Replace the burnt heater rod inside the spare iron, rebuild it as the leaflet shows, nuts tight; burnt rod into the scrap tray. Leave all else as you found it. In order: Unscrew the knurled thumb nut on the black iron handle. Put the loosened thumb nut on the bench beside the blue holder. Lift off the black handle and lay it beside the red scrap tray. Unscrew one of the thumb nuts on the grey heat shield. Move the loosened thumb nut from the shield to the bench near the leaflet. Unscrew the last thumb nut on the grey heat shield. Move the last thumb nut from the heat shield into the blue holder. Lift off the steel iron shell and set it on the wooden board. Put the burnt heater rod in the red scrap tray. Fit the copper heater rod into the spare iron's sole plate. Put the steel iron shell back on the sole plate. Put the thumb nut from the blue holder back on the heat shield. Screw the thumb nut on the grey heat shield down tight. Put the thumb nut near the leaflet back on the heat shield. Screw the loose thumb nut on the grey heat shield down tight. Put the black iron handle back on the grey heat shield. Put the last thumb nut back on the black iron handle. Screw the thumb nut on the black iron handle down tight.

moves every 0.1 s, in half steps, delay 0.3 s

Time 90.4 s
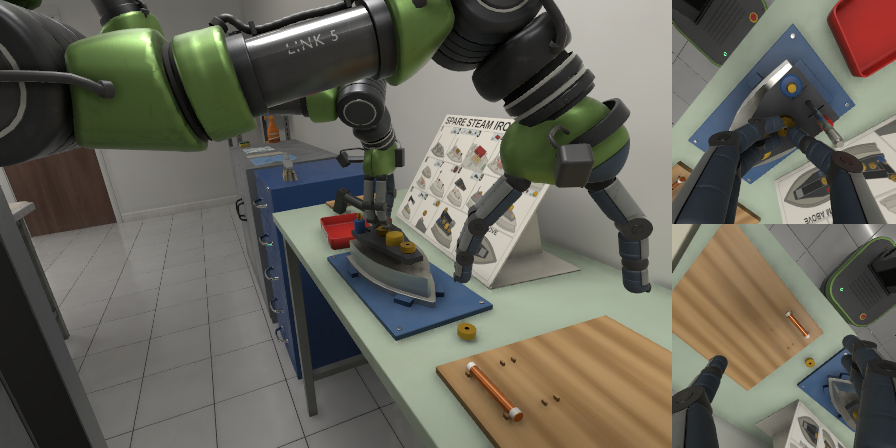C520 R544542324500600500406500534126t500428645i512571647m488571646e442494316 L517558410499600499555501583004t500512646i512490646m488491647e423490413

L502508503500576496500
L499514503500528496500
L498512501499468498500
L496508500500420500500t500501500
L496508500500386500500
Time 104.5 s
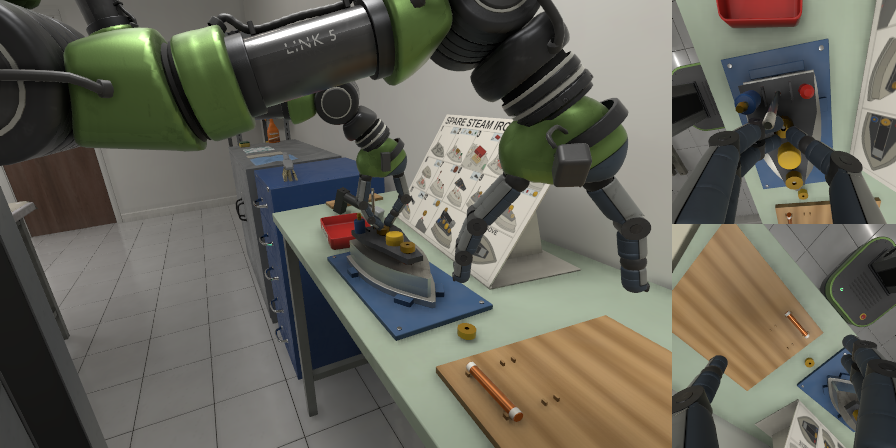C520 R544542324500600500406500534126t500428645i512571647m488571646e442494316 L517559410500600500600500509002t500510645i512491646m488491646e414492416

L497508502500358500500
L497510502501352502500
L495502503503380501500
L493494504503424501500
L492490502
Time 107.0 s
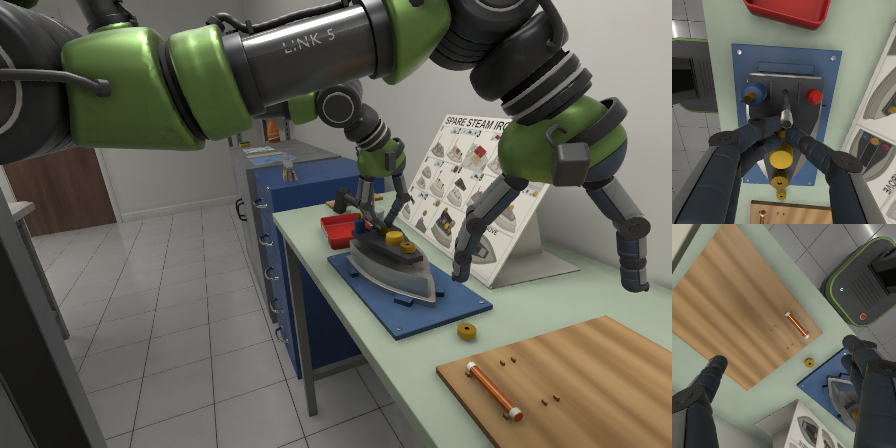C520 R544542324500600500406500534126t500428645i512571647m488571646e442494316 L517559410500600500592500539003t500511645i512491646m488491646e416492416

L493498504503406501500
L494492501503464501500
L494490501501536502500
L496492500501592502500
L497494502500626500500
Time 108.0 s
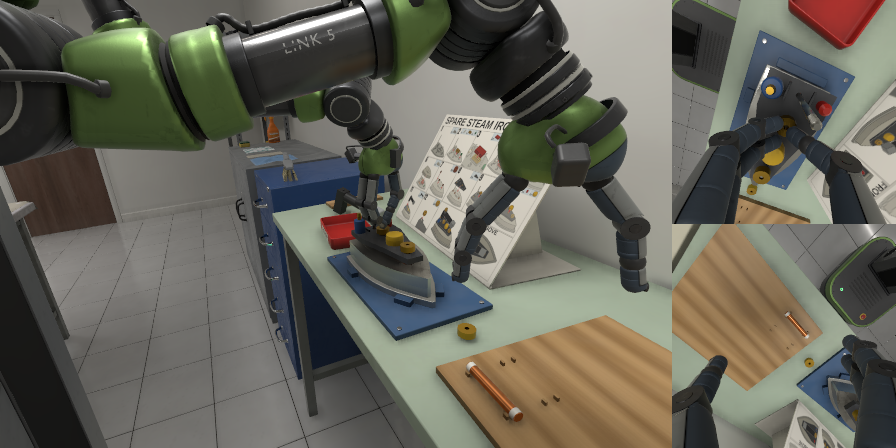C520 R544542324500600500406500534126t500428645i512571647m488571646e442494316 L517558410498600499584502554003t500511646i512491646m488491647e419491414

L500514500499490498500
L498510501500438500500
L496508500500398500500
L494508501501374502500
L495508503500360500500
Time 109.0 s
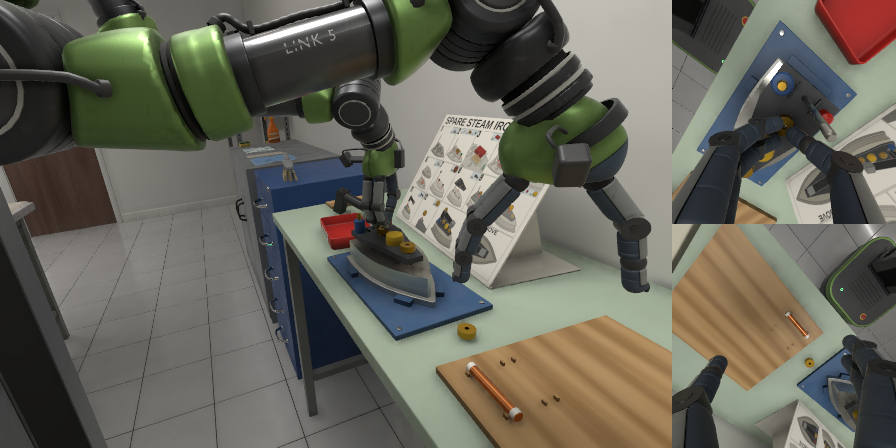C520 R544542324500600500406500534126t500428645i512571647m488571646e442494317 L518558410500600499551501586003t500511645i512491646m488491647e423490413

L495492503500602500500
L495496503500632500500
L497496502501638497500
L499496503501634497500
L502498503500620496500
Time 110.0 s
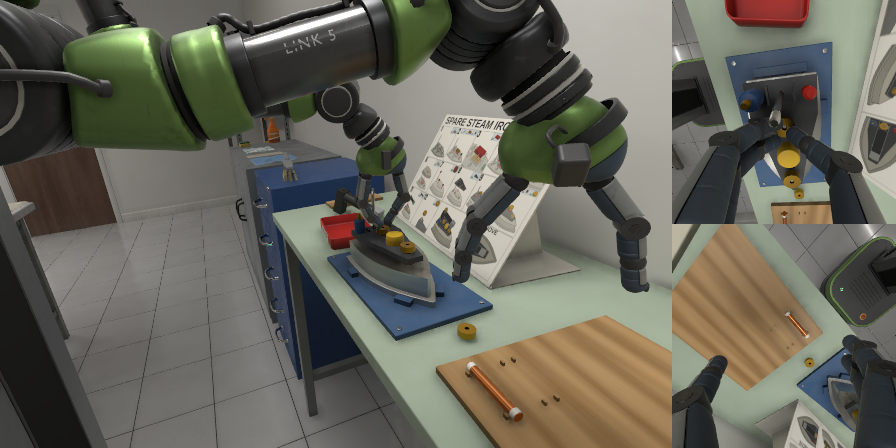C520 R544542324500600500406500534126t500428645i512571647m488571646e442494317 L517558410499600500599501510003t500511646i512491646m488491647e415492416

L497508499500370500500
L498508501502358499500t500498499m500499501
L498506501502352499500i500498501
L498500501504380500500
L498492501504424500500t500497499m500498501
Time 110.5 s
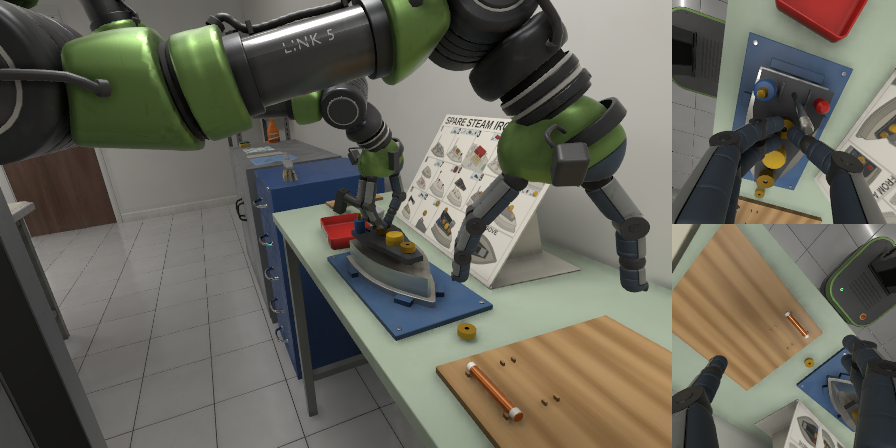C520 R544542324500600500406500534126t500428645i512571647m488571646e442494317 L517559410499600499579501562003t500512646i512492646m488491646e418491415

L498488501i500497502
Lm500498501
L497492502500496500500i500499500m500500501
Lt500501500i500501499m500501500
hold
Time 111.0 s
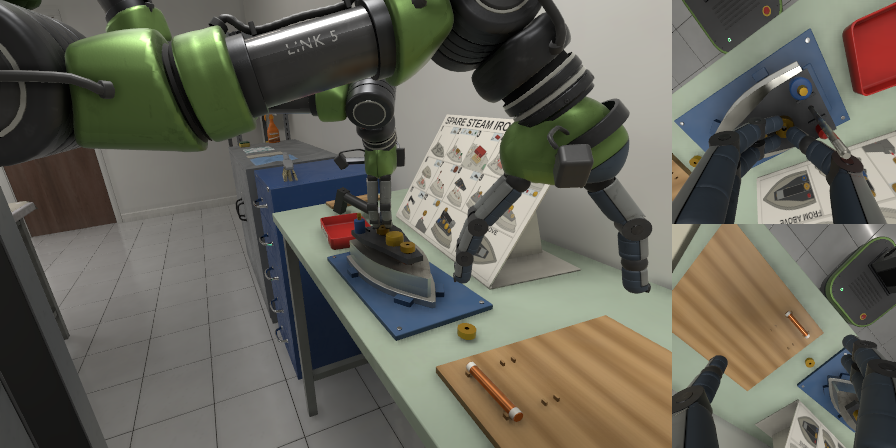C520 R544543324500600500406500534126t500428645i512571647m488571646e442494317 L517558410500600500526500596003t500510645i512489647m488490647e429487411

L498498501
L500498500500510500500
L499498498500550500500
L497500499500594500500
L496500500500628500500
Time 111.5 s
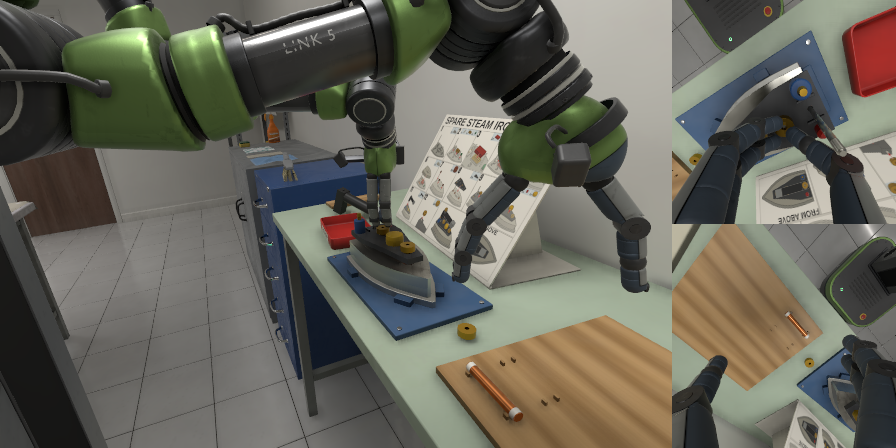C520 R544542324500600500406500534126t500428645i512571647m488571646e442494316 L517557410500600500527500596003t500511645i512490647m488491647e429487411

L495498503499640498500
L498496504498638497500
L500498504500630496500
L502504503500596496500
L503512501500552496500
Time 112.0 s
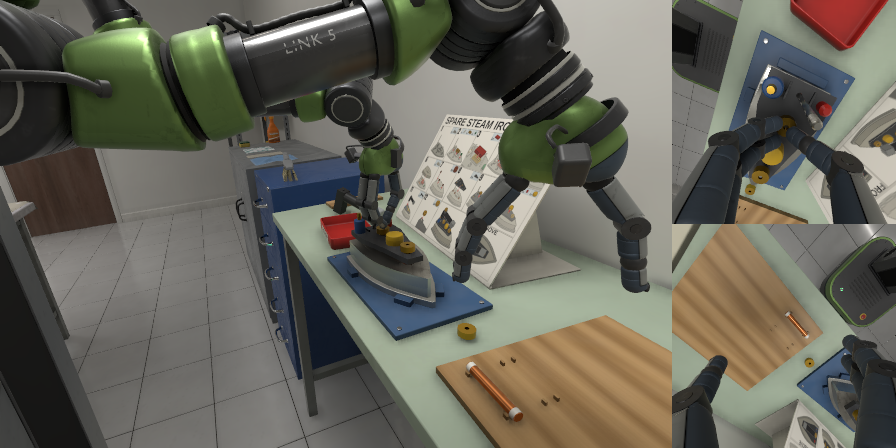C520 R544542324500600500406500534126t500428645i512571647m488571646e442494316 L517558410498600500583502555003t500511645i512490647m488491647e420491414

L500514500499490498500
L497510499499438498500
L496508500500398500500
L497508499500374500500t500500501
L498508501502360499500m500499500
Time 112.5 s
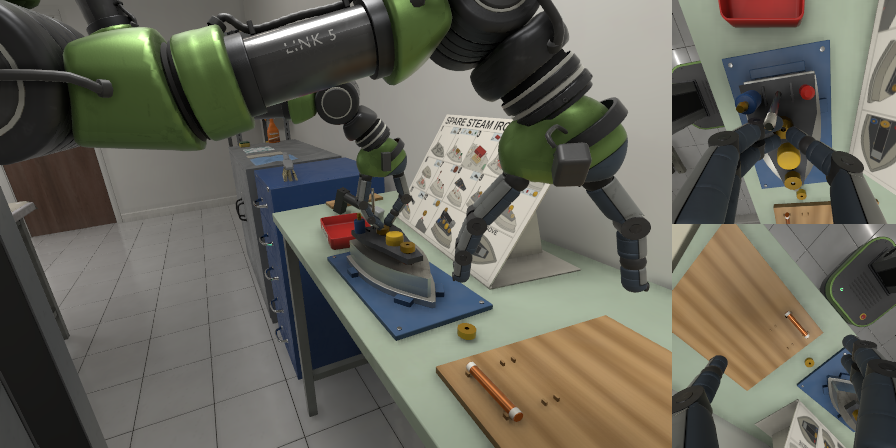C520 R544542324500600500406500534126t500428645i512571647m488571646e442494317 L517558410499600500598501520003t500511645i512490646m488490647e415492416

L497508502502354499500
L497504502503372501500
L494496501503416501500
L494490501503478501500
L494490501501548502500
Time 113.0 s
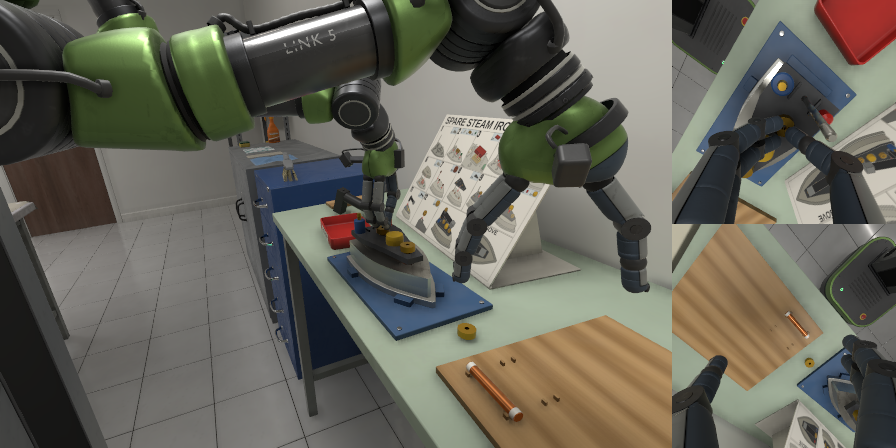C520 R544542324500600500406500534126t500428645i512571647m488571646e442494317 L518558410500600499551501586003t500510645i512490646m488490646e423490413

L497492502500600500500
L497494502500630500500
L497496502499640498500
L499498503501636497500
L502500503500622496500
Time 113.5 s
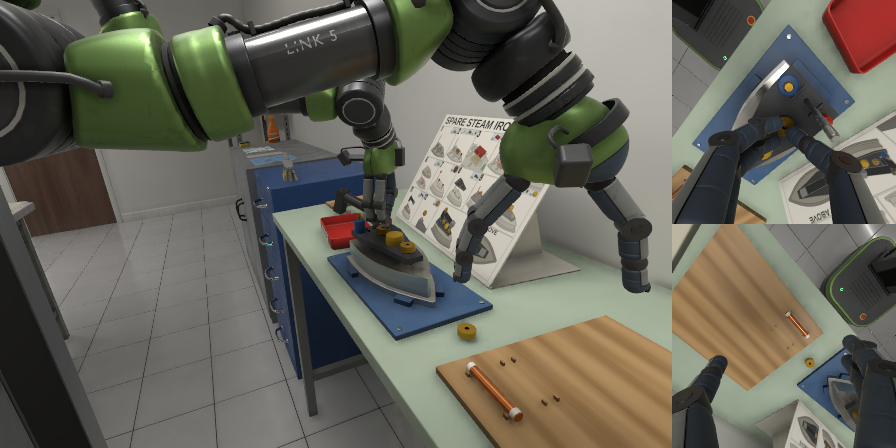C520 R544542324500600500406500534126t500428645i512571647m488571646e442494316 L517558410499600499560501580003t500511646i512490646m488490646e424489412

L502508503500584496500
L501514502500536496500
L498512501499474498500
L496510500500424500500t500501500
L494508501498388501500
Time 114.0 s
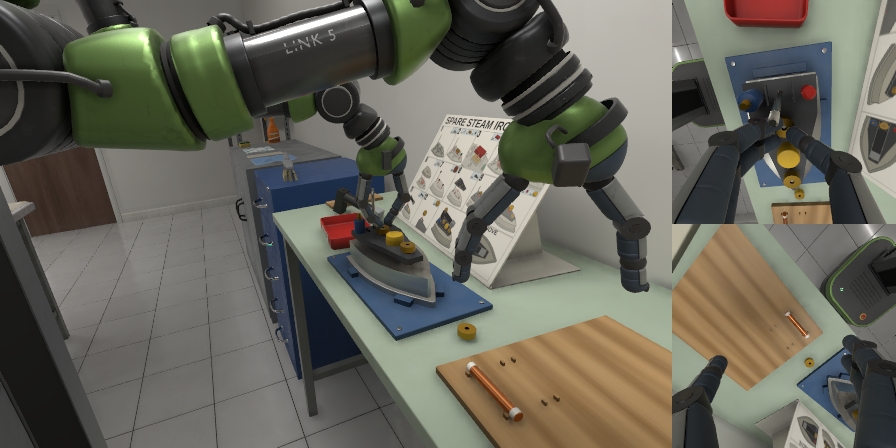C520 R544542324500600500406500534126t500428645i512571647m488571646e442494316 L517558410499600500600501510003t500511646i512490646m488490646e415492416

L494508501500368500500
L495508503500358500500
L495508503503354501500
L495502503503384501500
L495492503
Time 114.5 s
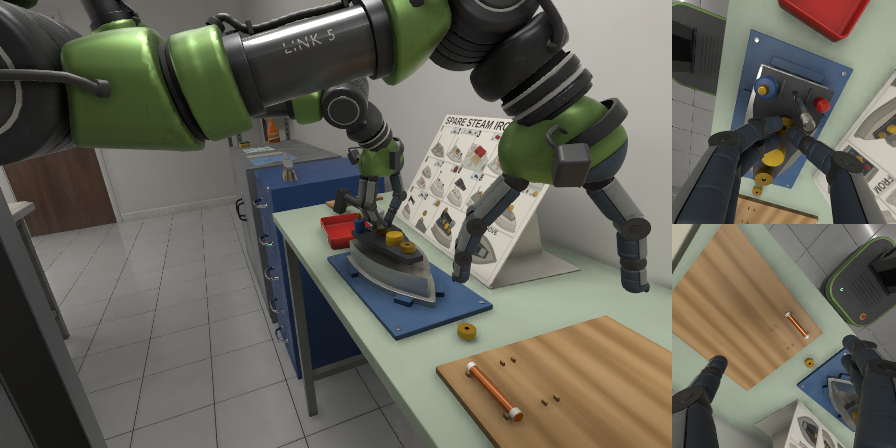C520 R544542324500600500406500534126t500428645i512571647m488571646e442494317 L518558410500600499570501571004t500511645i512490646m488490646e421490414

L494490501501502502500
L496490500501566502500
L496494500500612500500
L497496502500636500500
L498496504501640497500
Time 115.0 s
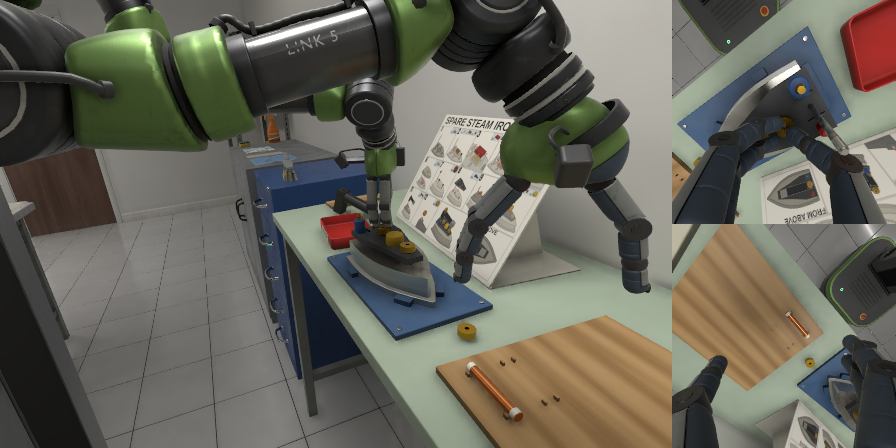C520 R544543324500600500406500534126t500428645i512571647m488571646e442494317 L517558410500600499535501594004t500511645i512490646m488490646e428488411

L500496504500634496500
L502500503500612496500
L504510502500570496500
L501514502500516496500
L498512501499458498500
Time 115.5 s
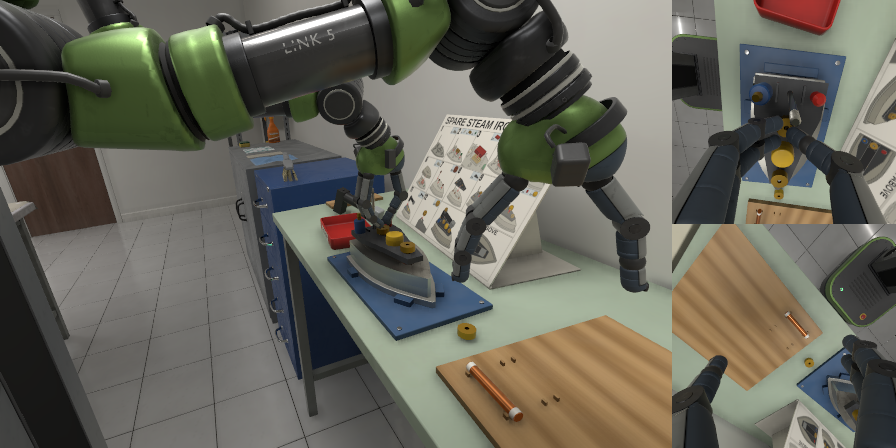C520 R544542324500600500406500534126t500428645i512571647m488571646e442494316 L517557410498600500596502528004t500511646i512490646m488490646e416492415

L496508500500414500500
L496508500501382502500
L496508500501364502500
L497508502500354500500
L495506503502358499500
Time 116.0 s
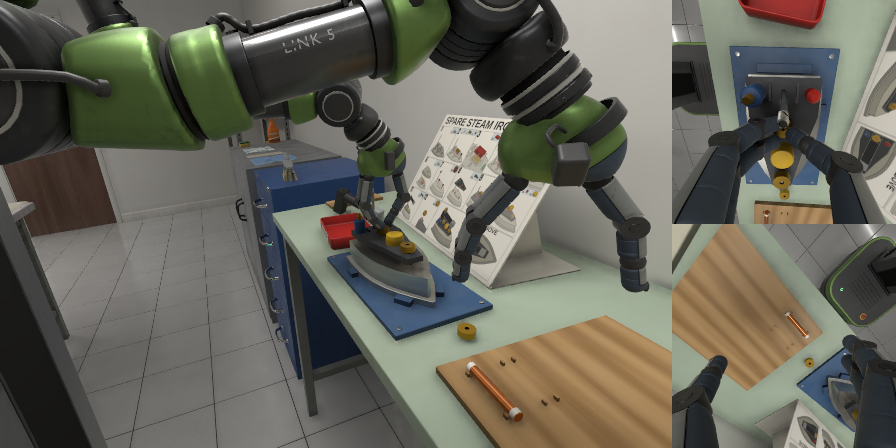C520 R544542324500600500406500534126t500428645i512571647m488571646e442494317 L517558410500600499593500536003t500511645i512490646m488490646e416492416

L493498504503398501500
L492492502503442501500t500500501
L494490501
hold
hold
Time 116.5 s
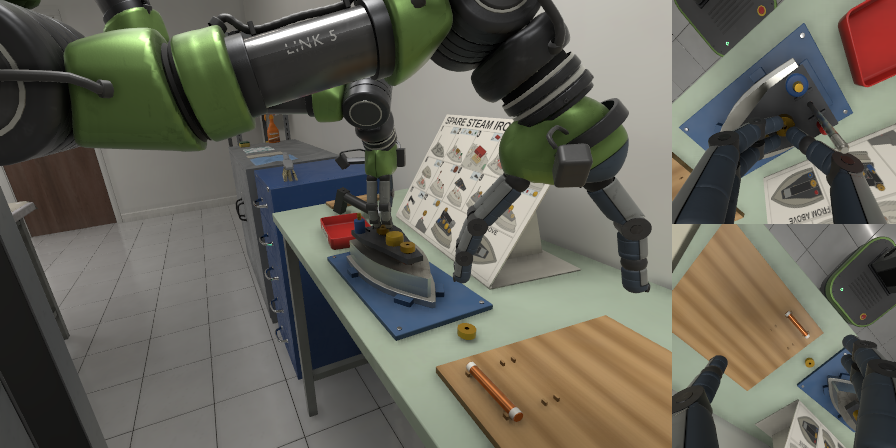C520 R544543324500600500406500534126t500428645i512571647m488571646e442494317 L518558410500600499532501595003t500511645i512490646m488490646e427488411

hold
hold
hold
L498498501500546500500
L497498502500592500500
L494498501500630500500
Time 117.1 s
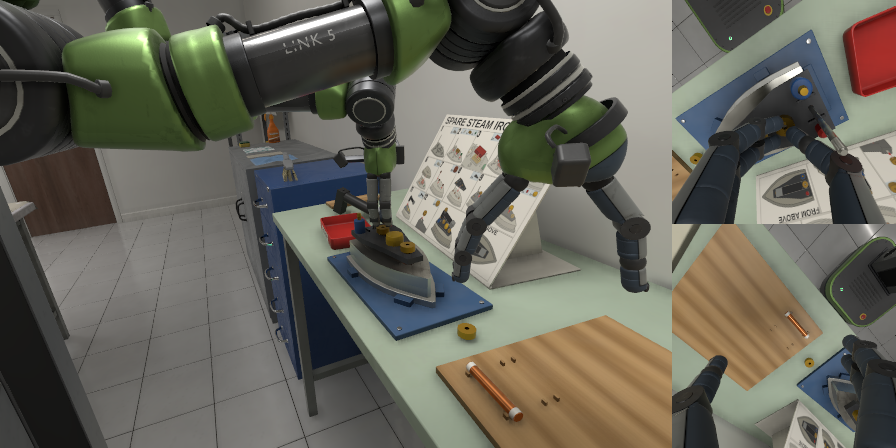C520 R544542324500600500406500534126t500428645i512571647m488571646e442494316 L517557410500600500526500597004t500511646i512490646m488490646e429487411

L497498502500640500500
L497498502501638497500
L499498503500632496500
L502504503500600496500
L504512502500558496500
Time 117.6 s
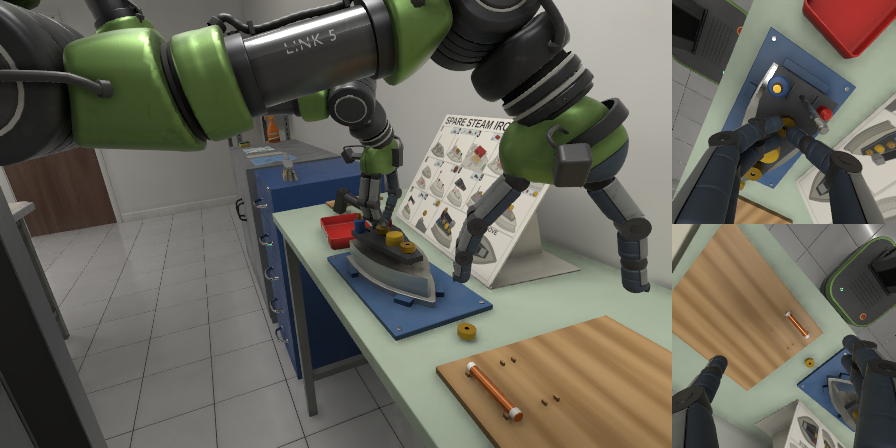C520 R544542324500600500406500534126t500428645i512571647m488571646e442494316 L517557410498600500582502557004t500511646i512490646m488490646e418491415

L501514502498498497500
L497510499499442498500
L495508499500402500500t500501500
L494508501501376502500
L495508503500360500500t500501500
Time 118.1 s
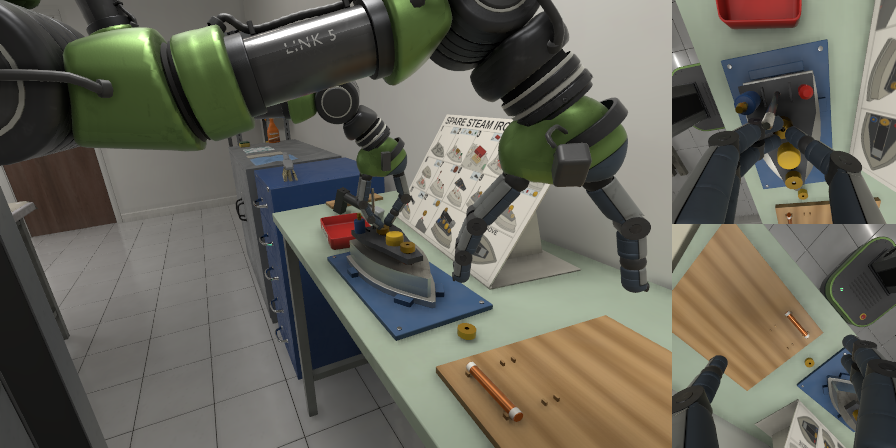C520 R544542324500600500406500534126t500428645i512571647m488571646e442494316 L518558410500600500600500510002t500510645i512490646m488490646e414492416

L497508502500354500500
L495504503503368501500
L495496503503410501500t500500501
L494490501503470501500
L496490500501542502500
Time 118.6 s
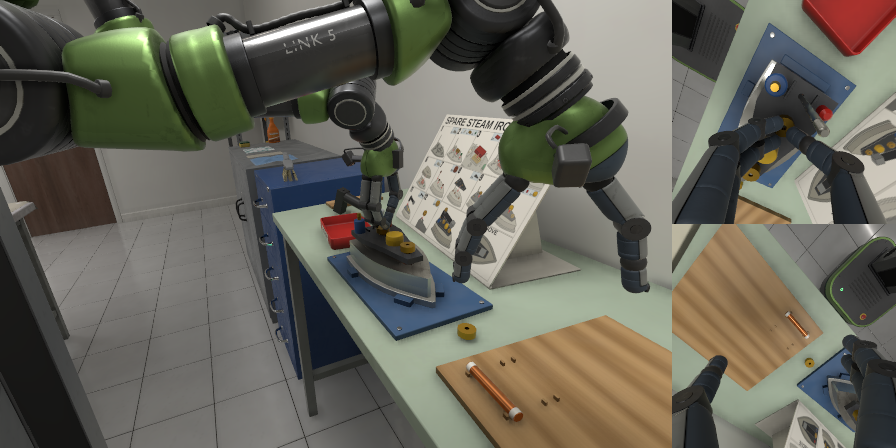C520 R544542324500600500406500534126t500428645i512571647m488571646e442494317 L518558410500600499561501579004t500511645i512491646m488490646e423490413

L496492500500598500500
L497494502500630500500
L495496503501638497500
L499496503501636497500
L502498503500624496500
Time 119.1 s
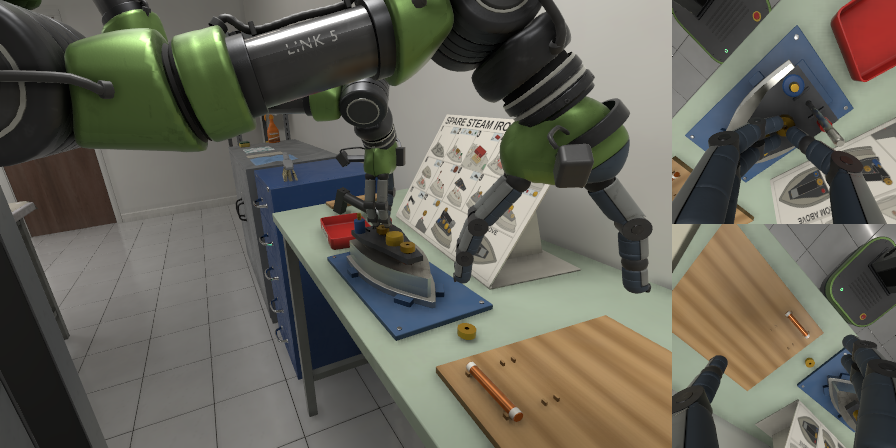C520 R544542324500600500406500534126t500428645i512571647m488571646e442494316 L517558410499600499550501586004t500511646i512491646m488490646e425489412

L502506503500588496500
L502514503500542496500
L498514501499480498500
L497508499500430500500
L497508499500392500500
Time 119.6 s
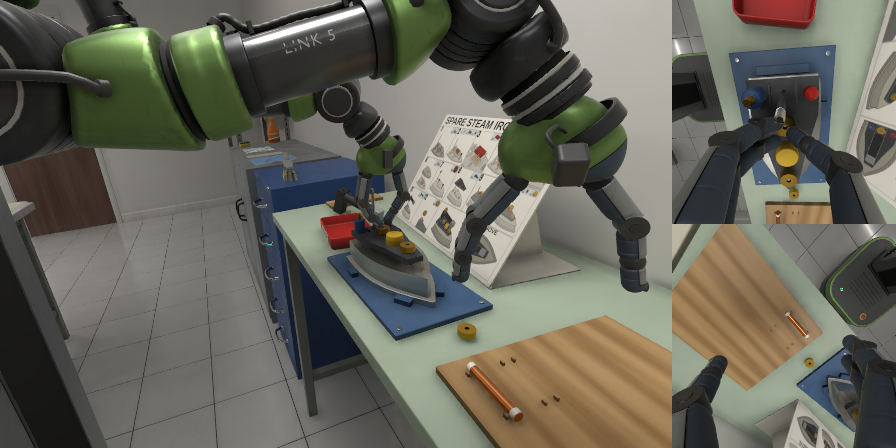C520 R544542324500600500406500534126t500428645i512571647m488571646e442494317 L517558410499600500599501510004t500511646i512490646m488490646e414492417

L497506499500370500500i500499501m500500501
L497506499502358499500t500498499
L498506501502352499500
L498500501503380498500i500498501
L498492501503426501500t500497499
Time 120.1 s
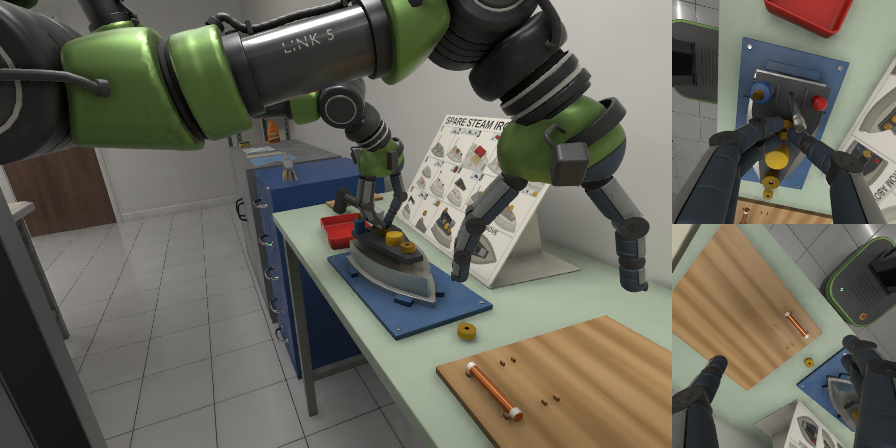C520 R544542324500600500406500534126t500428645i512571647m488571646e442494317 L517559410499600499584501554004t500512646i512492646m488491646e418491415

L498488501503494501500i500497501
L500490500500562500500t500497499i500498501m500499501
L496492500500610500500
L496494500499634498500t500500501i500501500
L497496502501638497500
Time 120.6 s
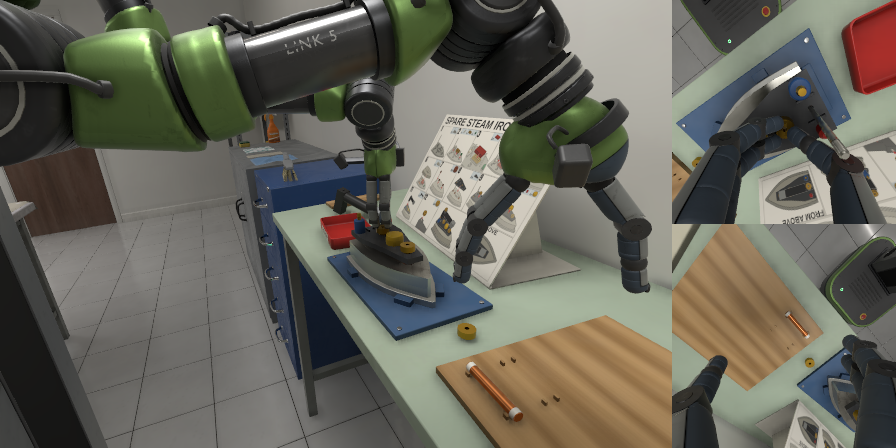C520 R544543324500600500406500534126t500428645i512571647m488571646e442494317 L517558410500600499531501595004t500511646i512490647m488490647e428488411

L500496504500634496500t500501500m500501499
L502500503500616496500
L502508503500576496500
L501514502500524496500
L498512501501462497500
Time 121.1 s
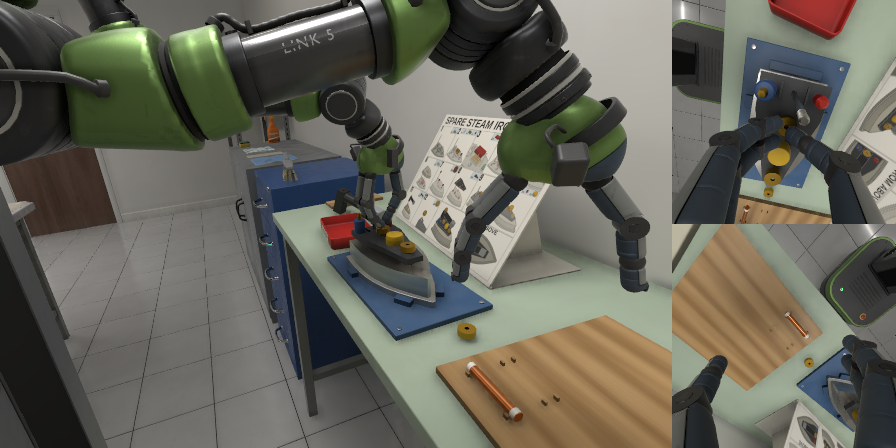C520 R544542324500600500406500534126t500428645i512571647m488571646e442494316 L517557410498600500592502538003t500510646i512490647m488490647e416492415

L496508500500416500500
L496508500500384500500t500501501
L497508502500366500500
L497508502502356499500i500498500
L497506502503356501500
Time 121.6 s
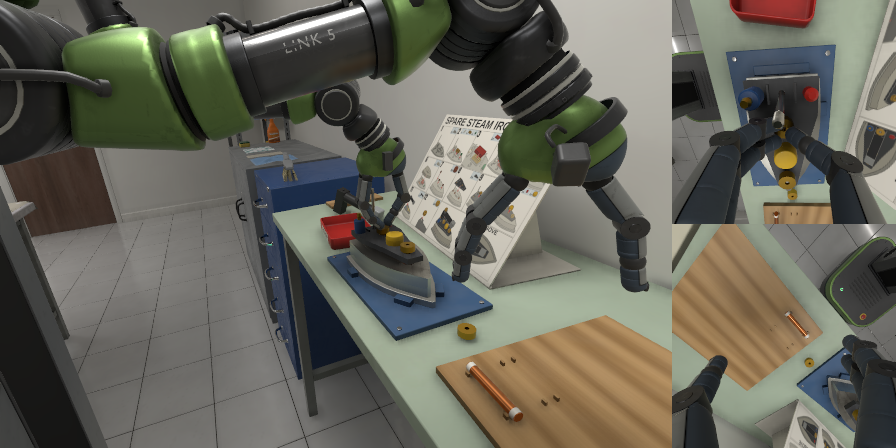C520 R544542324500600500406500534126t500428645i512571647m488571646e442494317 L517558410500600500596500527002t500510645i512491646m488491646e415492416

L497500502503392501500
L495492503
L495490503t500501501i500500501
L495490503i500501500
L497492502500496500500i500501500
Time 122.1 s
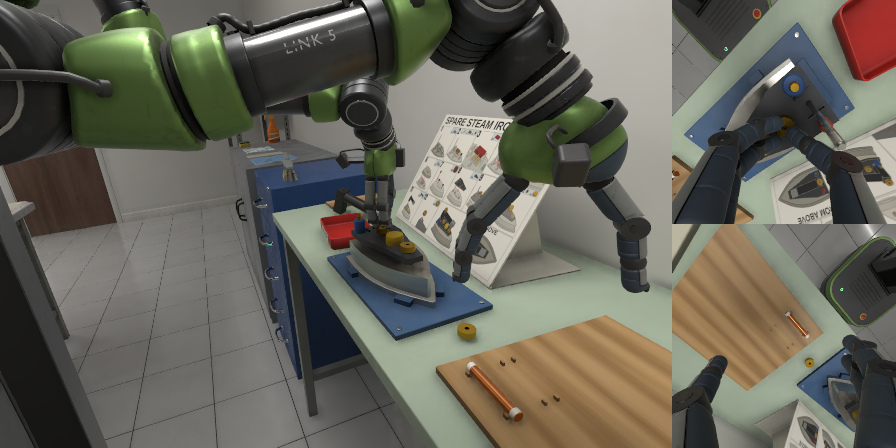C520 R544542324500600500406500534126t500428645i512571647m488571646e442494317 L518558410500600499536501593003t500510645i512490646m488491646e427488411

hold
hold
hold
L500500500500546500500
L497498499500592500500
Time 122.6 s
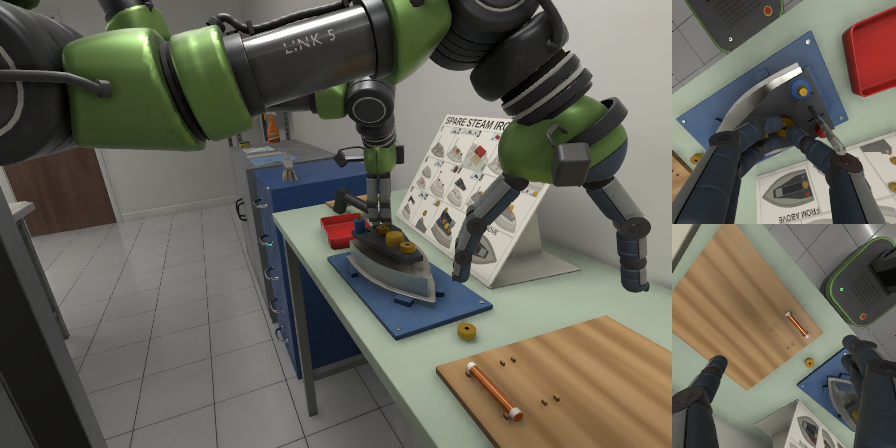C520 R544542324500600500406500534126t500428645i512571647m488571646e442494316 L517557410500600500526500597004t500511646i512490647m488491646e429487411

L496500500500630500500
L497496502499640498500
L498498504501640497500
L499498503500632496500
L502504503500600496500
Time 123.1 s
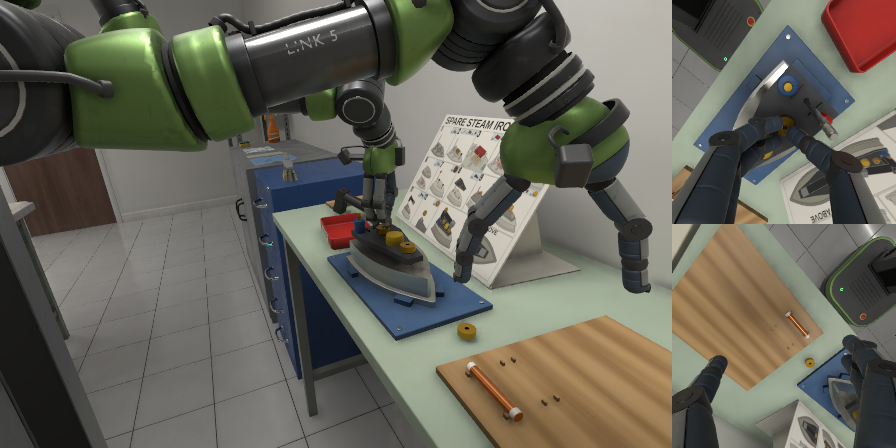C520 R544542324500600500406500534126t500428645i512571647m488571646e442494316 L517557410498600499561502579004t500511646i512490647m488491646e423490413

L503512501
L501514502500498496500
L497510499499442498500t500499499
L494508501500402500500t500501500
L494508501500376500500
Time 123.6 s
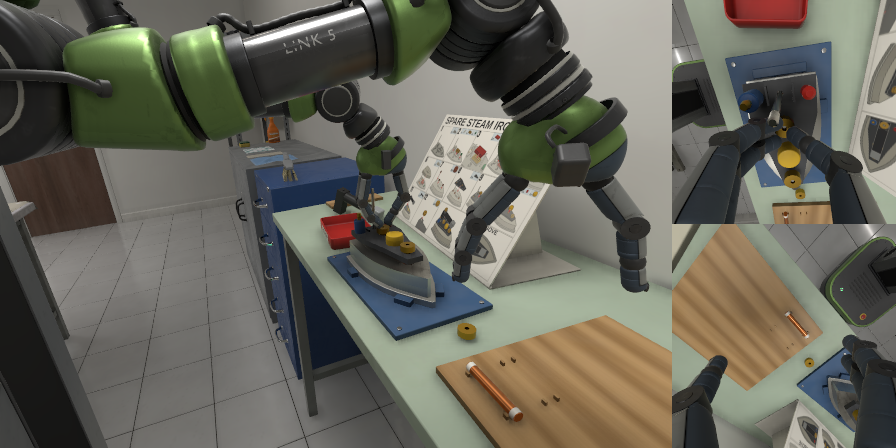C520 R544542324500600500406500534126t500428645i512571647m488571646e442494316 L517558410499600500600501510004t500511646i512490647m488491646e415492416

L495508503500362500500
L497508502501354502500
L495504503503368501500t500500501
L495496503503410501500
L492490502503470501500
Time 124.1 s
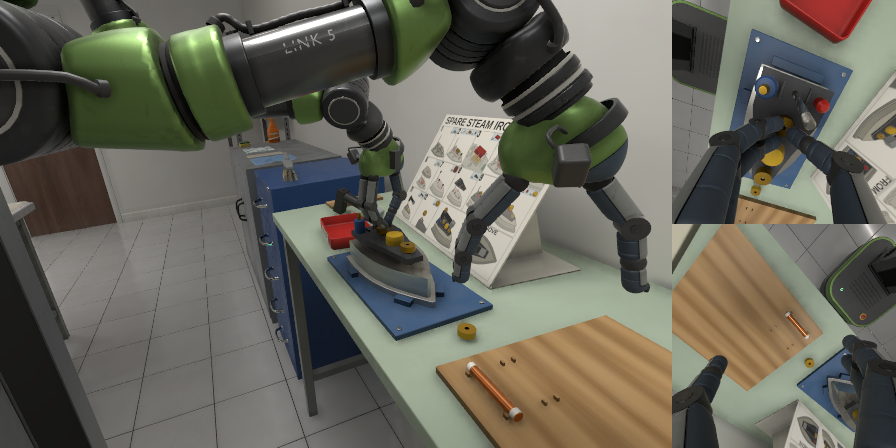C520 R544542324500600500406500534126t500428645i512571647m488571646e442494316 L518558410500600499576501565003t500511645i512491646m488491646e420491414

L494490501501542502500
L496492500500596500500
L497494502500630500500
L497496502501638497500
L499496503501636497500
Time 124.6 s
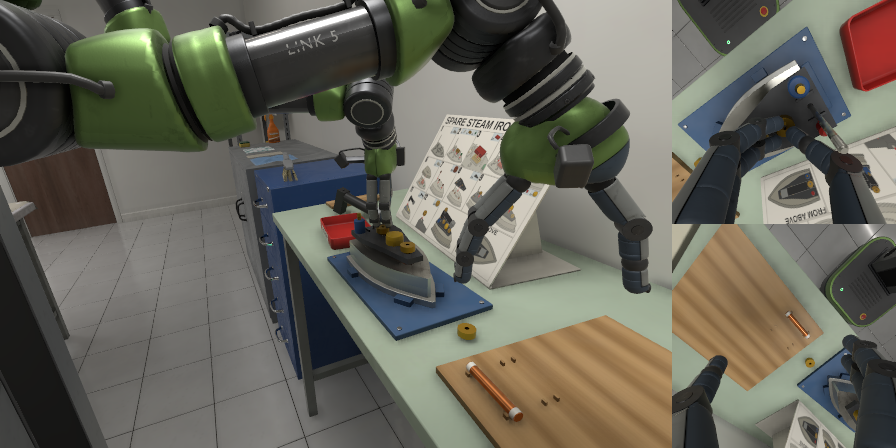C520 R544543324500600500406500534126t500428645i512571647m488571646e442494317 L517558410500600500536500593003t500511646i512491646m488491646e427488411

L502498503500626496500
L502506503500588496500
L502514503500542496500
L498514501499480498500
L496510500500430500500
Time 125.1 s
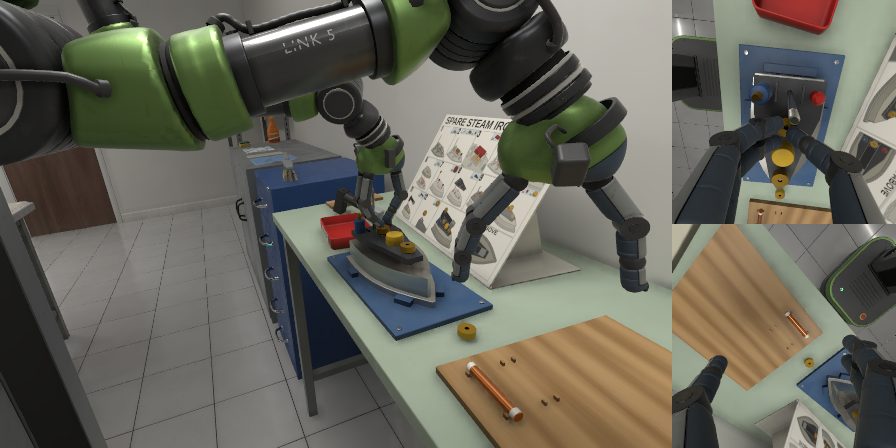C520 R544542324500600500406500534126t500428645i512571647m488571646e442494317 L517557410498600500596502527003t500511646i512491646m488491646e415492416

L494508501500392500500t500501500
L494508501501370502500
L495508503501358502500
L497508502501352502500
L495502503503380501500
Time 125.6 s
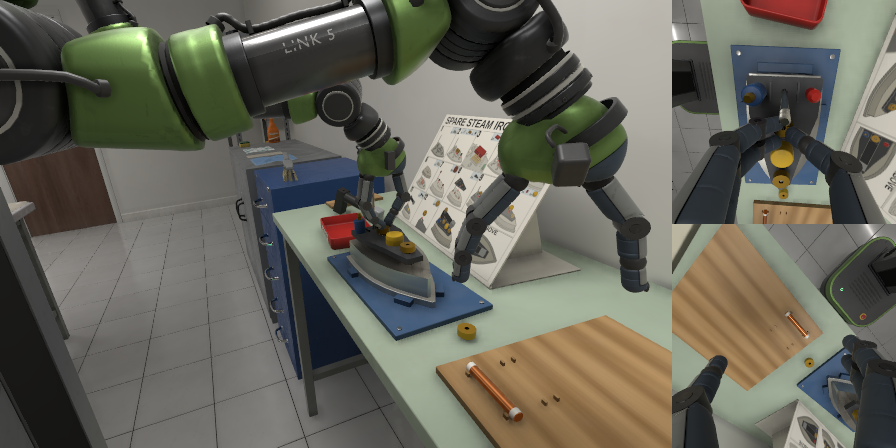C520 R544542324500600500406500534126t500428645i512571647m488571646e442494316 L517558410500600500593500537002t500511645i512491646m488491646e416492415

L495494503503424501500t500500501
L494490501503494501500
L494490501500560500500
L496492500500610500500
L497494502500634500500
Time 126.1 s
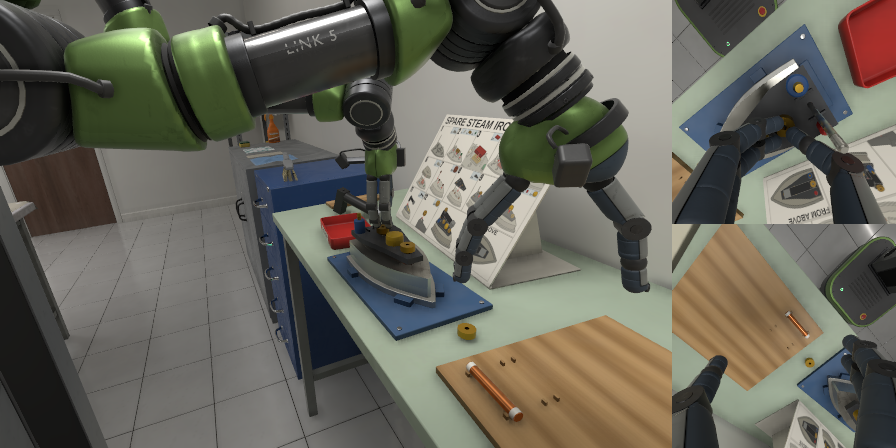C520 R544543324500600500406500534126t500428645i512571647m488571646e442494317 L518558410500600499531501595002t500511645i512491646m488491646e428488411

L498496504501638497500
L500496504500634496500
L502500503500616496500
L502508503500576496500
L501514502500524496500
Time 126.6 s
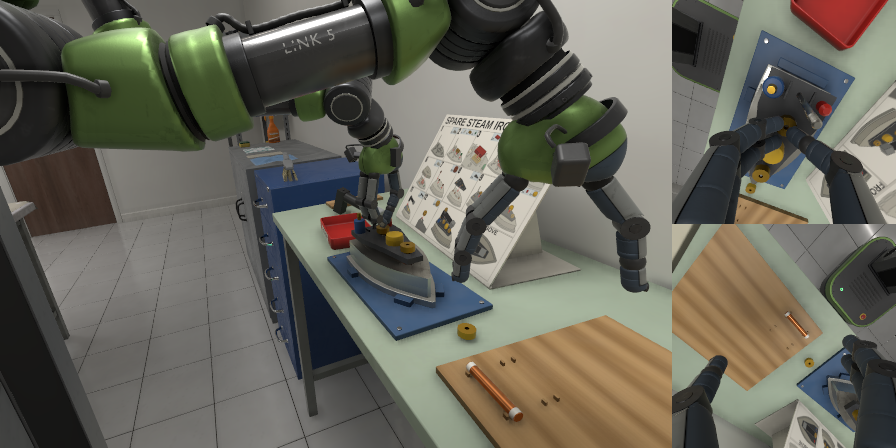C520 R544542324500600500406500534126t500428645i512571647m488571646e442494316 L517557410498600499583502555003t500511646i512491646m488491646e418491414

L498512501499462498500
L496508500500416500500
L496508500501384502500t500501500
L497508502501366502500
L497508502501356502500
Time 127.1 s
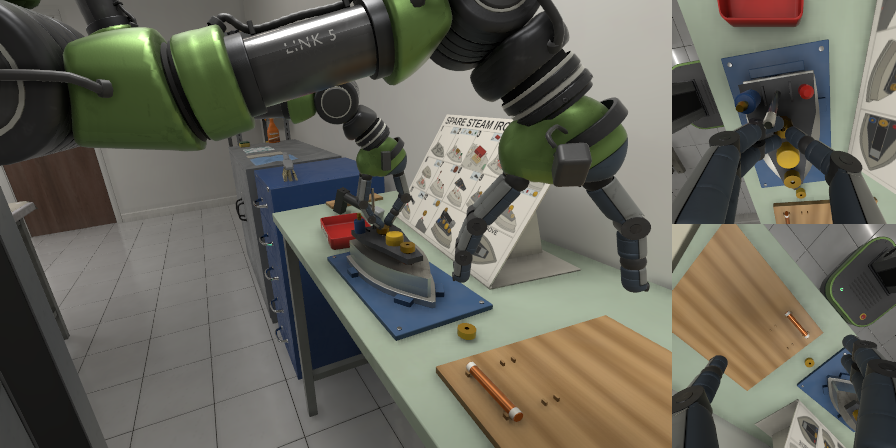C520 R544542324500600500406500534126t500428645i512571647m488571646e442494317 L518558410500600500599500514002t500510645i512491646m488491646e414492416

L495506503503356501500
L495500503503392501500t500500501
L492492502503438501500
L492490502
L494490501
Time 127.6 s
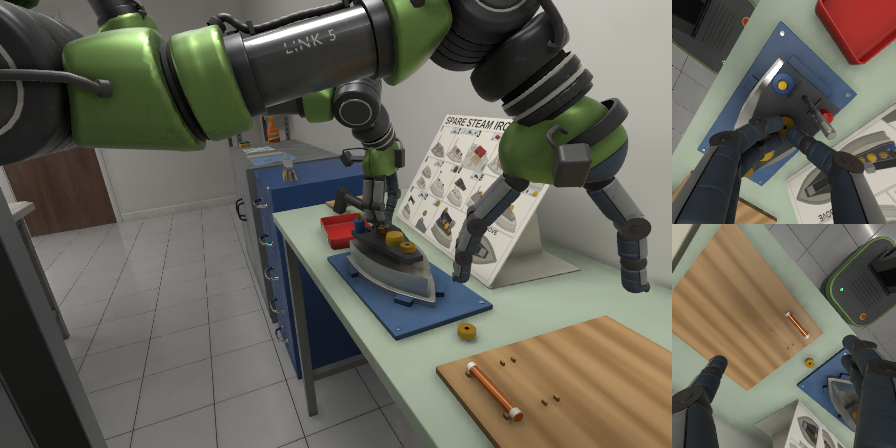C520 R544542324500600500406500534126t500428645i512571647m488571646e442494317 L518558410500600499551501586003t500511645i512491646m488491646e425489412

hold
hold
hold
hold
L498498501500546500500
